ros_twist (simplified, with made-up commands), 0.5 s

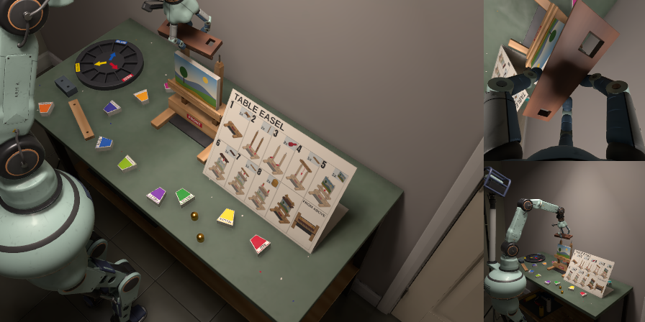R 543 -63 377, 28 1 -96, 95 11 28, 57, tips 0 -46 146, 24 20 144, -24 21 145. Base. Camera -181 -908 1304, 43 39 -81, 67 -74 0

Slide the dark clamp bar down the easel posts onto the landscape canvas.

twist: {linear: {x: 0.004, y: -0.027, z: -0.028}, angular: {x: 0.05, y: 0.03, z: -0.18}}
gripper: {position: 0.042}
thumb: {thumb_x: 0.000, thumb_y: 0.000, thumb_z: 0.000}
index: {index_x: 0.000, index_y: 0.000, index_z: 0.000}
middle: {middle_x: 0.000, middle_y: 0.000, middle_z: 0.000}
cmd_vel: {linear: {x: 0.000, y: 0.000}, angular: {z: 0.000}}
